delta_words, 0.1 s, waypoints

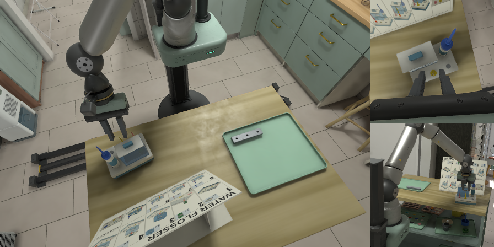R -226 500 263, 8 92 -39, -98 0 -21, 28. Base. Camera 605, -4 86 51, 100 5 0

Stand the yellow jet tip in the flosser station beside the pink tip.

R right 5 up 44 away 15 tipaway 0 open 40 B500499500
